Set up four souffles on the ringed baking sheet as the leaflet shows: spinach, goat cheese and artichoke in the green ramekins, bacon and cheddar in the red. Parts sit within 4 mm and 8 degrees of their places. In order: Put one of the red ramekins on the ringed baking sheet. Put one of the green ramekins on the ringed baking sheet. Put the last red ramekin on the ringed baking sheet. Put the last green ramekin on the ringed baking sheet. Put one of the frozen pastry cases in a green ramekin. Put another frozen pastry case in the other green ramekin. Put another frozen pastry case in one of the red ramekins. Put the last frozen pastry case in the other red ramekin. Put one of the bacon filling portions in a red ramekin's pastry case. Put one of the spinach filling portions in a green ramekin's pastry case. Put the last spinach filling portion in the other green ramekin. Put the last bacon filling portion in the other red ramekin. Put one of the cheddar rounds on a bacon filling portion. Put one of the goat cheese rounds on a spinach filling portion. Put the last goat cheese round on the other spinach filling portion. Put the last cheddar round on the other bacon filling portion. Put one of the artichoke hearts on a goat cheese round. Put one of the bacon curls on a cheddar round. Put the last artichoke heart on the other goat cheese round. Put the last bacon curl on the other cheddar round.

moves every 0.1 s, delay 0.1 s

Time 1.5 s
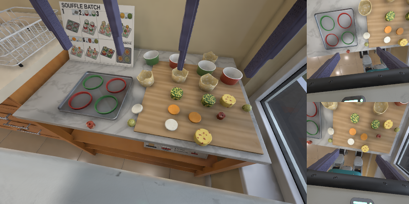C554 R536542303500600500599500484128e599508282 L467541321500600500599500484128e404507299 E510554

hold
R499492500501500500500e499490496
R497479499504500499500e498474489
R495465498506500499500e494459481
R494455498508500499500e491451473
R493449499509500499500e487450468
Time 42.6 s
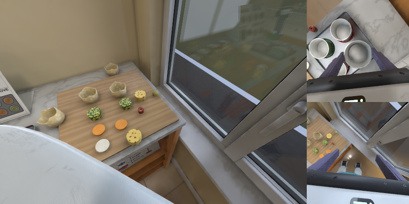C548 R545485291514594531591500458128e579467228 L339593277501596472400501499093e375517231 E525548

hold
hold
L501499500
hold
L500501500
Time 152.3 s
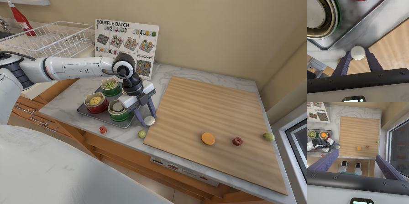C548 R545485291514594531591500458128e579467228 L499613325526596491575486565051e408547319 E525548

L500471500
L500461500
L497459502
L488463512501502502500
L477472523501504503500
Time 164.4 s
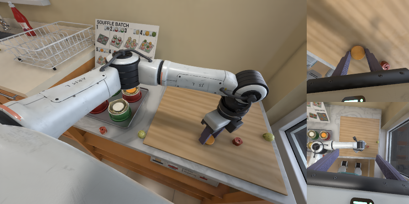C548 R545485291514594531591500458128e579467228 L558613304500600500590500544051e485545320 E525548

L500474500
L499464501
L494460502
L481467507
L467478512
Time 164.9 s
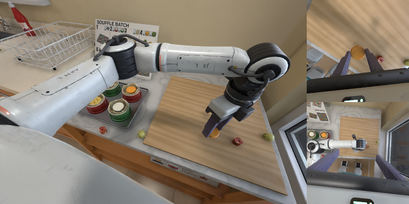C548 R545485291514594531591500458128e579467228 L554595305500600500590500544051e481536323 E525548

L457489516
L451496518
L450500518
L450501518
L449501518500501501500
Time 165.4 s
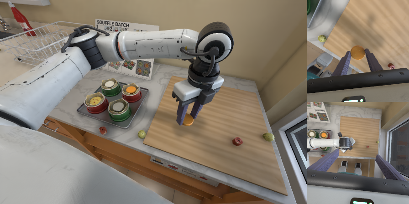C548 R545485291514594531591500458128e579467228 L528592314501600500590499544051e455536330 E525548

L449501518
L450501518
L450500518
L450500518
L450500518
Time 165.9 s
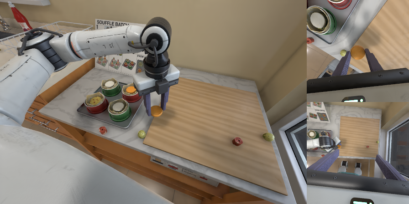C548 R545485291514594531591500458128e579467228 L501592324501600500590499543051e426538327 E525548

L450500518
L450500518
L450500518
L450500518500501501500
L450500518
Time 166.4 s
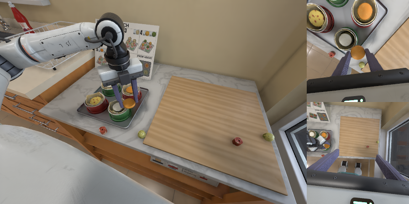C548 R545485291514594531591500458128e579467228 L473592334501600500590499543051e401538315 E525548

L451500518
L451500518
L450500518
L450500518
L453501517
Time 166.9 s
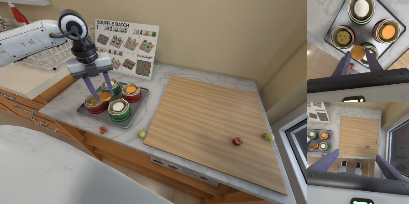C548 R545485291514594531591500458128e579467228 L446592344501600500591500542051e386537300 E525548

L463502514
L474503510
L486502505
hold
hold
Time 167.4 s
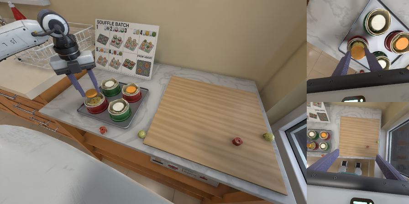C548 R545485291514594531591500458128e579467228 L433593348500600500591500542051e382537294 E525548

hold
hold
L501508500
L501516500
L500518500
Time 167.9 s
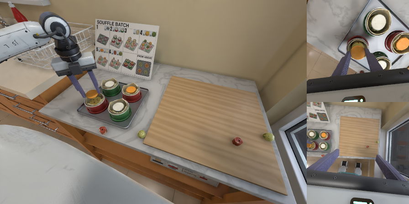C548 R545485291514594531591500458128e579467228 L434597348500600500591500542051e382537294 E525548

L499516500
L500513500
L500509500500501500506
hold
L500501500
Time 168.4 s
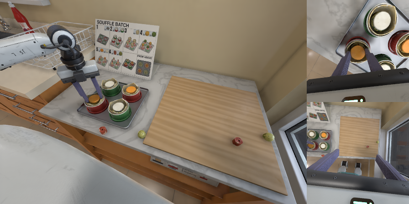C548 R545485291514594531591500458128e579467228 L434603348500600500591500542051e382537294 E525548

hold
hold
hold
L503487499500499500500
L508476495500498500497
L521477486500495500500
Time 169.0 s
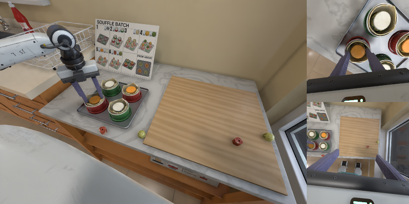C548 R545485291514594531591500458128e579467228 L435599348500600500590500543057e382537294 E525548

L534485476500491500500
L541493472499489500500e510499516
L544498470499488500500e514500520
L545500469499488499497e517500523
L545501469500488499500
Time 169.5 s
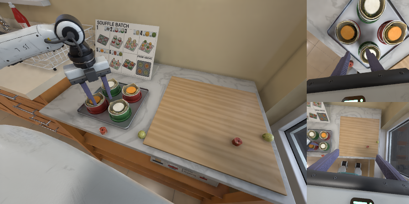C548 R545486291514594531591500458128e579467228 L454594334499600500581500558051e389538304 E525548

L545500470500487499497
L545500470499487499500
L545500469499488499500
L544502470499488499500
L540510472500489499500e540502523
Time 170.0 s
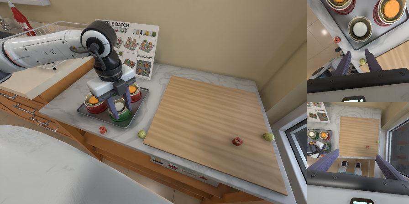C548 R545485291514594531591500458128e579467228 L479593317500600501566500576048e408539319 E525548

L535518477500490499500
L522523485499494499500
L509524493499497499500
L502514498
hold
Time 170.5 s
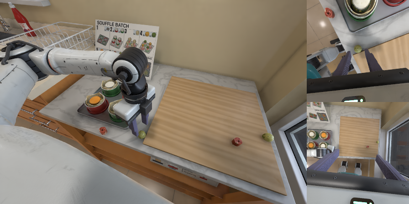C548 R545486291514594531591500458128e580467228 L492604309500600500555500583048e419544324 E525548

L500500500
hold
L500500500500500500497
L500500500500496500496
L500500501500492500500
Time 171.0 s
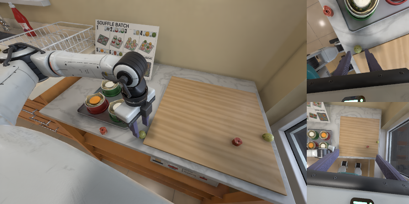C548 R545486291514594531591500458128e580467228 L492605309500600500553500585044e418544324 E525548

L500500501500489500500
L500501500500488500497
L500503499500488501500
L500507499500489501500
L500517500500493500500
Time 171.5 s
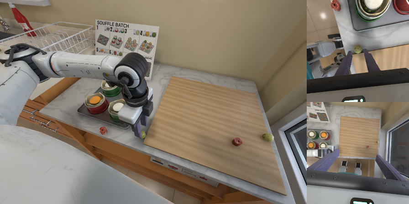C548 R545486291514594531591500458128e580467228 L492606309499600500534500594041e419545325 E525548

L500526501500498499497
L500525500500500500496
L500517500500500500500
L500508500500500499497
hold
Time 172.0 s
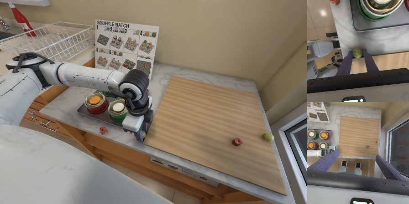C548 R545486291514594531591500458128e580467228 L492616309500600500532500595034e418550323 E525548

L500500500500500500497
hold
hold
hold
hold
L500488500
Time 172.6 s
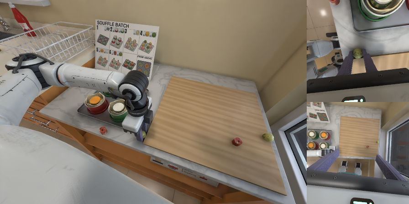C548 R545486291514594531591500458128e580467228 L492617309500600500532500595032e418550323 E525548

L500475500
L500466500e501480504
L499462501e503480503
L495462505500497501500e496482501
L490468510500492500500
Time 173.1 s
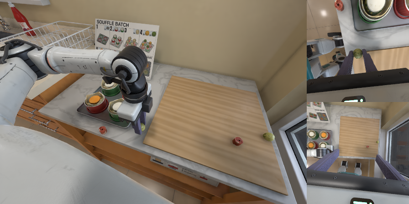C548 R545485291514594531591500458128e579467228 L491598310500600500530500595032e418540324 E525548

L484481515500487500500
L481493520500484500500
L479499522499483501500
L479500522500483501500
L479500522500483500500
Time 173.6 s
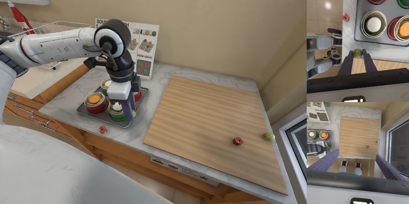C548 R545485291514594531591500458128e579466228 L481592320500600500502500600032e407537319 E525548

L479500522500483500500
L478500522501483500500
L479501522501483501500
L479501521500484501500
L480501521500484500500
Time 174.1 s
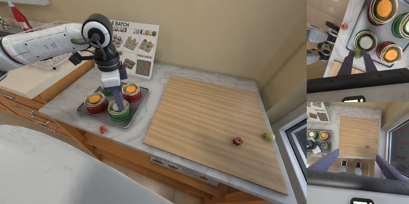C548 R545485291514594531591500458128e579466228 L469592332500600499470500595032e398537312 E525548

L484501517501487500500
L489503511501492500500
L495502505500496500500
hold
L500500500501500501500
